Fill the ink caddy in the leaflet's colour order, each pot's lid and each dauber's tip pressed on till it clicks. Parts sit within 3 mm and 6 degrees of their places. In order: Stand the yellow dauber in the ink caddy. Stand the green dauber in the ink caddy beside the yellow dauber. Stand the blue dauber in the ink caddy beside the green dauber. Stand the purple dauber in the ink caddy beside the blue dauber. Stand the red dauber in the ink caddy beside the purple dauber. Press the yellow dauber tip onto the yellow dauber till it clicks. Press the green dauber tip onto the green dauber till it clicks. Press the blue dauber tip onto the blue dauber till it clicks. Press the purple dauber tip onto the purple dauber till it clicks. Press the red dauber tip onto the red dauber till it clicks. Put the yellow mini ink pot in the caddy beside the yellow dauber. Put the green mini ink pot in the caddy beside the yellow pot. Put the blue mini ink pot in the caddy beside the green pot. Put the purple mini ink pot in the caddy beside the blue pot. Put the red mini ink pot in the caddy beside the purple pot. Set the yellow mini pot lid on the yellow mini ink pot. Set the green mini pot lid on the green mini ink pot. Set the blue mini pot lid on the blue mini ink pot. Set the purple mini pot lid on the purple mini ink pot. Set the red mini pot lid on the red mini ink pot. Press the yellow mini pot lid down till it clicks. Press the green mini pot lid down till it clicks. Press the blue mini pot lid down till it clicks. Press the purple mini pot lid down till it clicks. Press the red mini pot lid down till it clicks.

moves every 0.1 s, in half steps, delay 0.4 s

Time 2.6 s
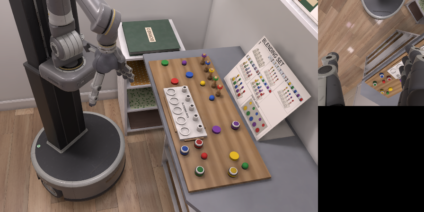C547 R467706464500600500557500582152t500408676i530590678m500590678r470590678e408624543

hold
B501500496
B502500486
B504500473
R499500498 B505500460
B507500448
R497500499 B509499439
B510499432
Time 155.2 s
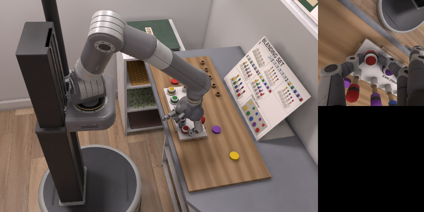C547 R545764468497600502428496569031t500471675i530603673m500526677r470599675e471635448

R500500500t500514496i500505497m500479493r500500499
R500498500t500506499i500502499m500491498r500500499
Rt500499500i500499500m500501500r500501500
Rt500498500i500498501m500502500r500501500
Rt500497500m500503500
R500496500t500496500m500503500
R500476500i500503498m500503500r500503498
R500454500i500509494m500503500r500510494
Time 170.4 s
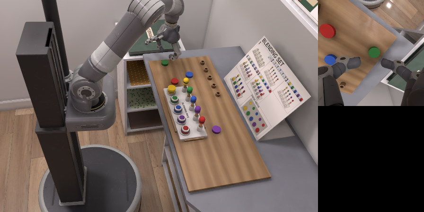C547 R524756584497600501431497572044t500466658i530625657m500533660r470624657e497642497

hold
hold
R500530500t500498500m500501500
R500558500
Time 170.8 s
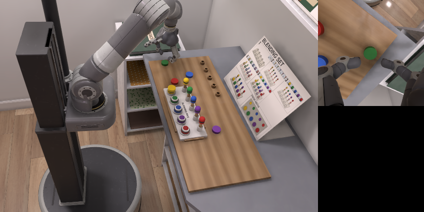C547 R523762586497600502431497572044t500466658i530625657m500533660r470624657e502646501

R498556501
R498532501
R499512498
hold
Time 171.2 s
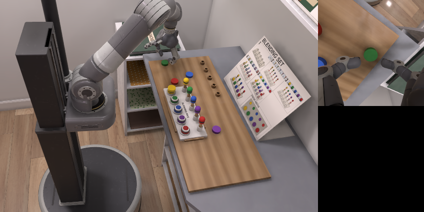C547 R523766586497600502431497572044t500465658i530625657m500533660r470624657e503647502

R500500500
hold
hold
hold
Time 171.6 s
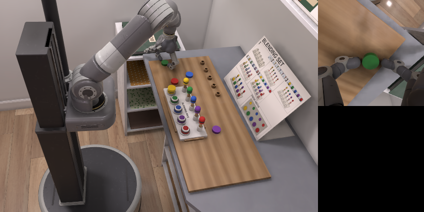C547 R523773586497600502431497572046t500464658i530625657m500533660r470624657e506650504

Rt500507500m500495500
R500502500t500510500
Rm500495500
Rt500505500m500495500
Rt500501499i500499501m500493497r500499501
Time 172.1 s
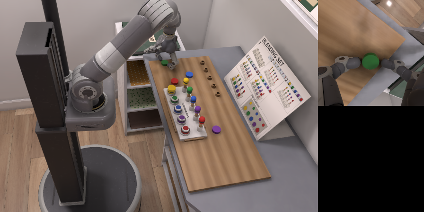C547 R523773586497600502431497572046t500464658i530625657m500533660r470624657e506650504

Rt500508495i500495504m500480490r500495504
Rt500516491i500493506m500470483r500493506
Rt500519490i500492506m500470483r500492506
R502490499i500492506m500471485r500492506
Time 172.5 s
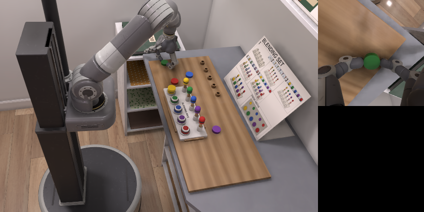C547 R523773586498600502431497572035t500471658i530625657m500530661r470624657e506650504

R501476497t500518491i500492506m500473486r500492506
R502460493t500517492i500492505m500474487r500492505
R500446485t500515493i500492505m500475488r500492505
R504438462i500492505m500477489r500492505
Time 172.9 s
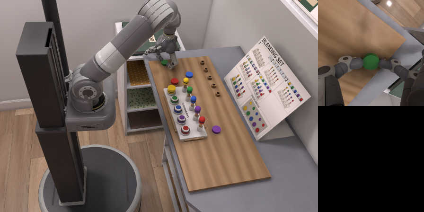C547 R523773586497600502431497572032t500471657i530617663m500526659r470617663e506650504

R510434438t500514494i500492505m500478490r500492505
R512442422t500513494i500492504r500492504
R513454413i500492504m500479491r500492504e450464438
R513466409i500493504r500493504e449468441
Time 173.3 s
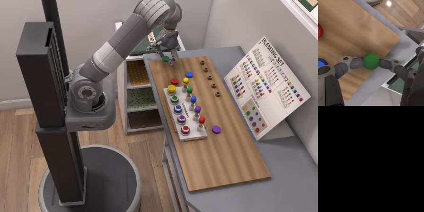C547 R524763584498600503431497572032t500472657i530608669m500526659r470608669e502646501

R514474404t500512494m500480491r500495503e445470449
R514482404i500497502e444472456
R515486403t500512495i500498501e442476463
R515492402m500481492e443480469
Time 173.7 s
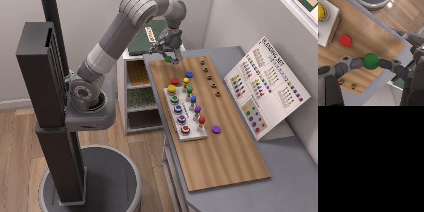C547 R526751566498600503431496572032t500472657i530599674m500527659r470599674e491637487

R514496400e447484476
R515502402e453486480
R515510403e463490482
R513520409e479496480
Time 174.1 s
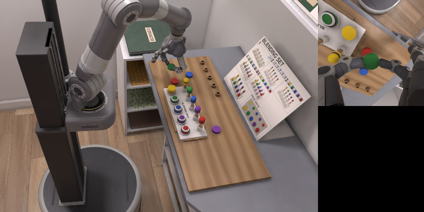C547 R530747545498600503431496572032t500472657i530595676m500527659r470595676e478631477

R513528419e493502477
R508536445e510506477
R505540470e520508481
R502530488t500511495e519506488
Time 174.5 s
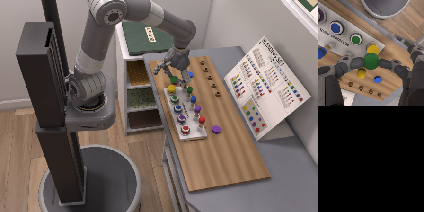C547 R533749524498600503431496572032t500472657i530595676m500527660r470595676e467628472

R501514497e509502496
R498504501499500498500e502500499
hold
hold
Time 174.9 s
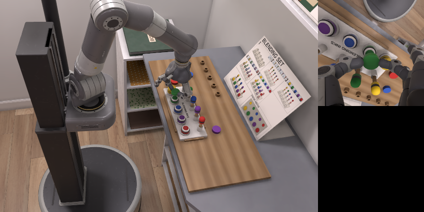C547 R535757513497600503431496572032t500472657i530595676m500527660r470595676e469629467

R501500497
R501504497
R502510499
R502510499
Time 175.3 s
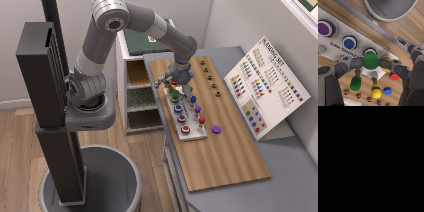C547 R535758513498600503431497572032t500472657i530595676m500527660r470595676e470630466

R500510500
R498508501
R500508500
R502510499
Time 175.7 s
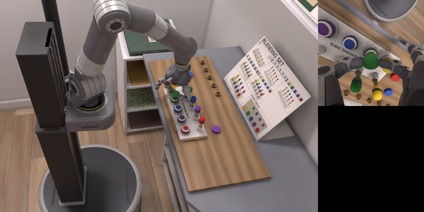C547 R535759513498600502431497572032t500472657i530595676m500527660r470595676e471630466

R500510500
R500508500
R500508500
R500510500
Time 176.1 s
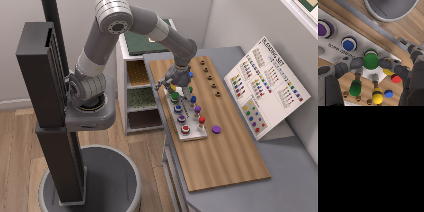C547 R535761513498600502431497572032t500472657i530595676m500527660r470595676e473631465

R500510500
R500508500
R500508500
hold
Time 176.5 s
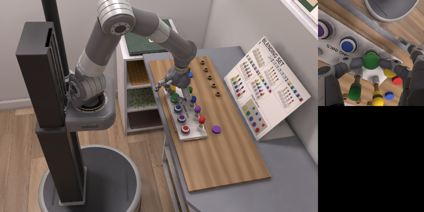C547 R535763513498600502431497572032t500472657i530595676m500527660r470595676e475631465

hold
Rt500509496m500485494
R500500500t500503499m500494499
Rt500499500m500500501
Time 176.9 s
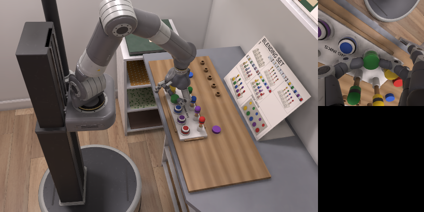C547 R535765513498600503431497572032t500472657i530595676m500527660r470595676e476632465

Rt500498500m500502500
Rt500497500m500503500
R500500500t500496500m500503499
R500486500t500496500
R500468500i500504498m500502500r500504498
R503448507i500516491r500516491
R507436517i500520489r500520488
R515432539t500499501i500520488r500519488
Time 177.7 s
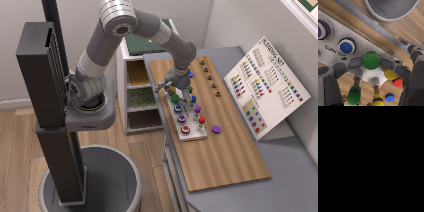C547 R535764513498600503431497572039t500468657i530595676m500531660r470595676e476632465

R524436561i500515489r500514490
R532454580i500509492r500511492
R535472589r500508494
R537490593i500503497
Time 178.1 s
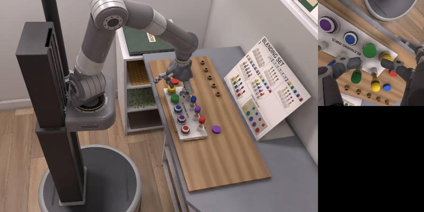C547 R536752515499600503431497572043t500466657i530611668m500532660r470610668e469629468

R537502593i500503497
R537512593i500503497
R536520591
R535532587
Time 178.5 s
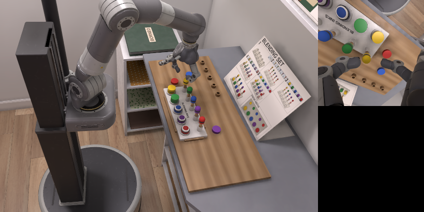C547 R543743533498600502431497572044t500465658i530618663m500532660r470624658e476631471

R532544580
R525554559i500506495
R516560535
R508550514e529526508
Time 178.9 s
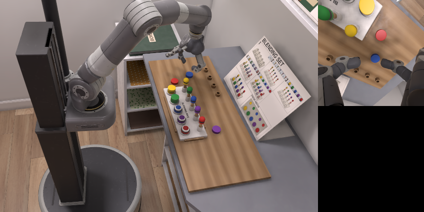C547 R551747554497600502431497572044t500465658i530616665m500532660r470624658e495639478

R503534501i500505496e518516497
R499516498i500505496r500501499
Ri500505496
Ri500504496
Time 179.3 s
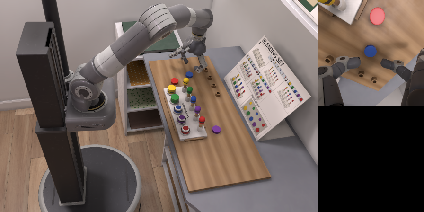C547 R556759565497600502431497572044t500465658i530618663m500532660r470624658e507649488

R502498499500502500500i500503497
hold
R500506500t500499500m500502500
R499532498
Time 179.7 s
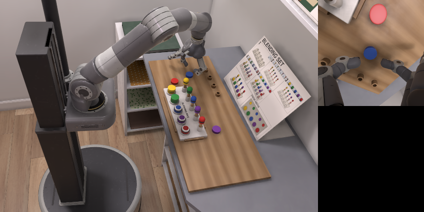C547 R556762565498600502431497572044t500465658i530622659m500532660r470624658e510651487

R499556498
R500552500
R498532501
R498512501
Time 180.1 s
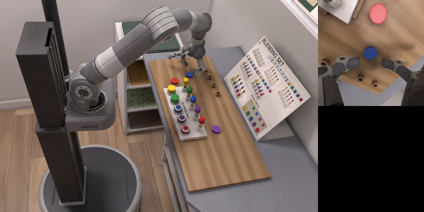C547 R556763565498600502432497573045t500465658i530624657m500533660r470623658e510651487

hold
hold
hold
R500502500t500507500m500495500
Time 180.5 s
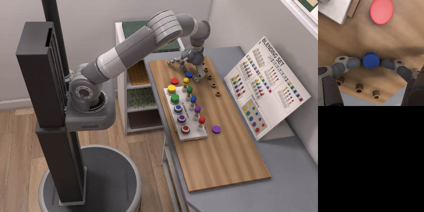C547 R556773565498600502432497573046t500464658i530624657m500534660r470623658e514655489

Rt500510500
R500502500t500507500m500495500
Rt500505500m500495500
Rt500501499i500499501m500494498r500501499
Rt500509495i500494505m500481491r500498502
Rt500517491i500493506m500471483r500494505
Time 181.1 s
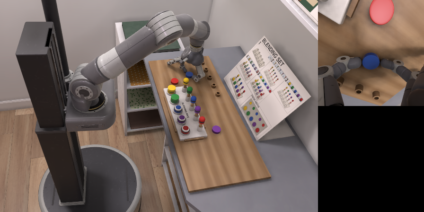C547 R556773565498600502432497573039t500468658i530624657m500531660r470623658e514656489

R500498500t500519490i500492506m500469482r500491507
R499488498t500519490i500492506m500470484r500490507
R499476498t500518491i500492506m500471485r500493505
R499460496t500518492i500492505m500472487
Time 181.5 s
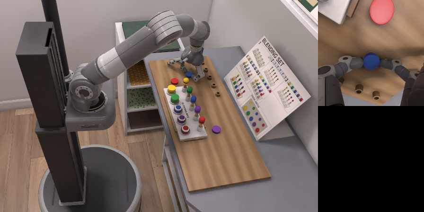C547 R556773565498600502432497573034t500471658i530623658m500528660r470623659e514656489

R499444492t500517492i500492505m500473487r500501499
R495428476t500516493i500492505m500474488
R488418459t500515493i500492505m500475488r500502498
R483424440i500492505m500476489e446456455
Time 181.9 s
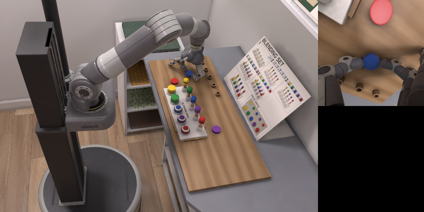C547 R556771565498600502431497573031t500472657i530614666m500527658r470608670e513654488

R481438426t500514493i500492504m500477489
R479454414t500514494m500477490
R476466408t500513494m500478490
R475480404i500497501
